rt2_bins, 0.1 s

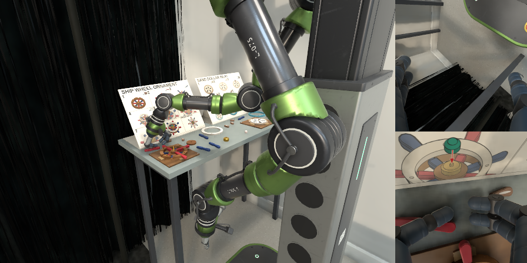R 574 99 807, 34 -26 -90, -6 -96 26, 18, tips 0 -18 129, 12 17 131, -12 17 131. L 177 138 618, 34 -60 -72, -17 71 -68, 126, tips 0 75 145, 12 -74 147, -12 -74 147. Base. Camera -269 586 1225, 71 -62 -35, -67 -74 -4

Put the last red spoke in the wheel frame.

0 128 128 132 128 128 128 220 128 128 128 128 128 128 128 128 128 128 128 128 128 128 128 0 128 128 128 128 128 128 128 128 128 128 128 128
